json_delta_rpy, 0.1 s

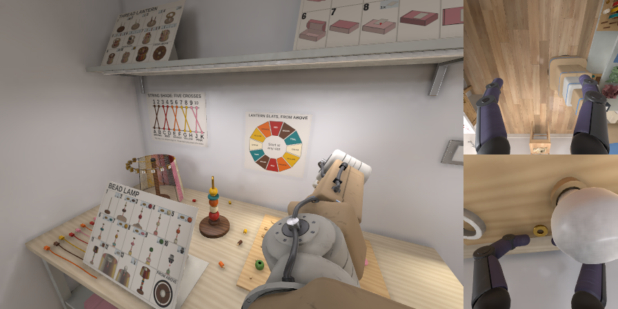R -89 -846 23, -9 -30 -95, 96 -27 0, 32, tips 0 -25 130, 0 24 131. L 435 362 296, 0 0 -100, 0 -100 0, 126, tips 0 75 146, 0 -74 147. Base. Head -69 19. Camera 54 -89 593, 34 -88 -33, -93 -36 0

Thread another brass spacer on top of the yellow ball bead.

{"right": {"position": {"x": 0.2, "y": -0.1, "z": -4.1}}}
